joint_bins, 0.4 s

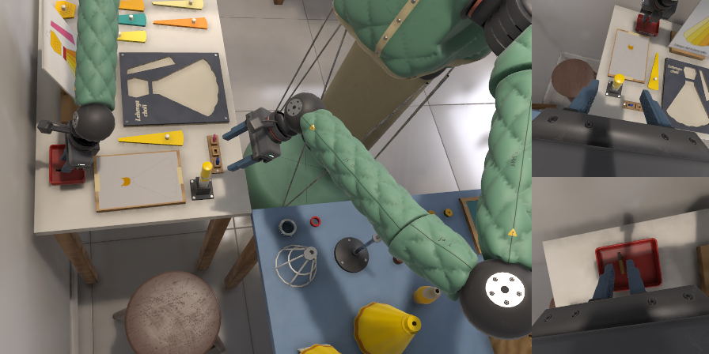R joints 69 38 -100 87 46 -64 -88, 872 -237 43, 38 -18 -91, -44 -90 0, 22. L joints 86 38 -119 135 21 -65 -89, 575 24 226, 57 -31 -76, -48 -88 0, 71. Torso joints 829. Camera 986 332 1171, -41 -20 -89, -76 61 22

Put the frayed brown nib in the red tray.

133 132 131 138 131 121 127 51 128 128 128 128 128 128 128 164 128
